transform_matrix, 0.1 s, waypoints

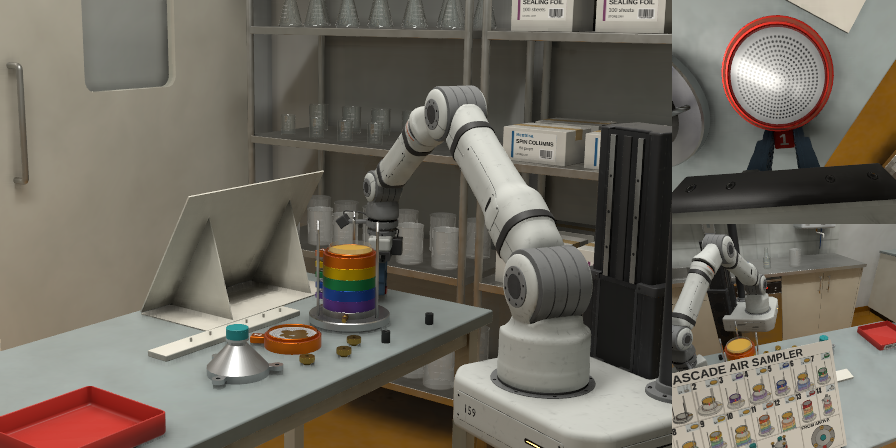R -45 -639 26, 1 0 -100, -63 -77 0, 23. Base. Camera 1144 1181 621, -50 -84 -20, -86 51 0
matrix: 0.773 -0.634 0.005 -0.045 -0.634 -0.773 -0.002 -0.639 0.006 -0.001 -1.000 0.026; gripper: 0.023
base: 0.000 0.000 0.000

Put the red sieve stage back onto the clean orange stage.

matrix: 0.779 -0.627 0.008 -0.044 -0.627 -0.779 -0.007 -0.638 0.011 0.001 -1.000 0.048; gripper: 0.000
